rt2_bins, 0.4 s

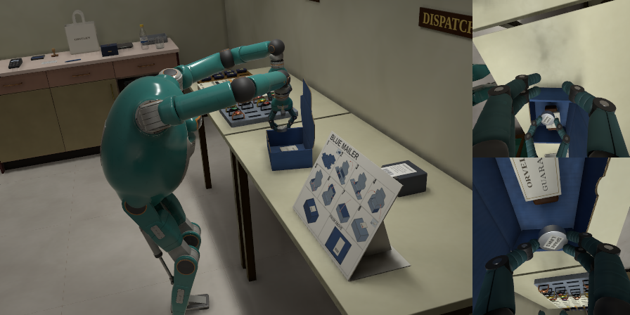R 535 69 119, 1 27 -96, -100 -1 -1, 38, tips 0 -27 145, 12 31 146, -12 26 146. L 540 241 187, 0 -1 -100, 100 -2 0, 33, tips 0 26 145, 12 -24 147, -12 -24 146. Base. Camera 364 -1896 879, -2 91 -41, 100 -2 -9

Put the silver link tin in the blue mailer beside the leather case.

0 140 136 80 128 126 128 207 128 128 128 128 128 128 128 128 128 128 128 128 128 128 128 189 128 128 128 128 128 128 128 128 128 128 128 128
